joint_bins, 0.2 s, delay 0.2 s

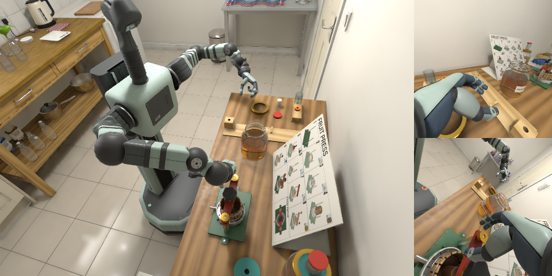R joints 125 29 45 82 27 -58 -111, 518 -124 164, -1 -1 -100, -17 99 -1, 56, tips 15 6 104, 20 75 105, 5 75 105, -8 34 55. L joints 120 119 72 118 52 -29 -50, 361 363 149, 9 -82 -56, -99 -11 0, 41, tips 13 -12 105, 20 -66 105, 5 -66 105, -8 -34 55. Torso joints 666. Base. Camera 774 -510 894, -43 52 -74, 84 54 -10

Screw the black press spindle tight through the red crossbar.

119 117 120 96 122 109 122 181 127 127 128 128 128 128 128 128 128 128 128 128 128 128 128 128 128 128 128 129 128 128 128 128 128 128 128 128 128 128 128 128 128 128 128 128
